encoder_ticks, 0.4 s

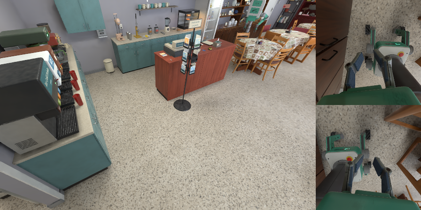R joints 80 9 23 117 -148 -42 -22, 221 -196 621, 0 0 -100, -26 -96 0, 28. L joints 82 2 19 116 -150 -39 -14, 221 185 622, 0 0 -100, 26 -97 0, 29. Torso joints 348. Base. Camera -6350 -1523 2044, 52 52 -68, 70 -71 -1
2955,2151,2305,3376,362,1566,1792,28,2980,2071,2262,3372,342,1604,1888,29,348,0,0,2048

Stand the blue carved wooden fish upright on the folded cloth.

2955,2151,2306,3377,360,1564,1793,28,2979,2071,2262,3373,341,1602,1889,29,348,93,-14,2041
